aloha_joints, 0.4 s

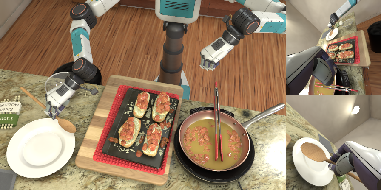R joints 70 41 -69 68 14 -64 63, 738 -387 117, 27 -35 -90, 83 -38 40, 5, tips 14 37 122, 21 56 121, 5 58 122, -8 29 64, -17 31 56. L joints 82 59 -61 111 94 -74 -4, 490 171 259, 1 1 -100, -57 82 0, 0, tips 22 -45 80, 18 -50 119, 6 -37 87, -9 -31 78, -20 -32 71. Torso joints 472. Camera 1311 89 1053, -62 -13 -78, -21 98 0
[1.423, 1.023, -1.067, 1.930, 1.645, -1.288, -0.073, 0.00, 0.022, -0.045, 0.080, 0.018, -0.050, 0.119, 0.006, -0.037, 0.087, -0.009, -0.031, 0.078, -0.020, -0.032, 0.071, 1.213, 0.709, -1.207, 1.193, 0.242, -1.112, 1.097, 0.05, 0.014, 0.037, 0.122, 0.021, 0.056, 0.121, 0.005, 0.058, 0.122, -0.008, 0.029, 0.064, -0.017, 0.031, 0.056, 0.472]

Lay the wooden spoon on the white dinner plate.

[1.423, 1.023, -1.066, 1.929, 1.646, -1.289, -0.073, 0.00, 0.022, -0.046, 0.080, 0.018, -0.049, 0.119, 0.006, -0.036, 0.087, -0.009, -0.032, 0.078, -0.019, -0.032, 0.071, 1.248, 0.519, -1.151, 0.610, 0.307, -0.812, 1.036, 0.00, 0.020, 0.064, 0.109, 0.020, 0.044, 0.117, 0.005, 0.047, 0.117, -0.008, 0.028, 0.064, -0.017, 0.031, 0.057, 0.472]
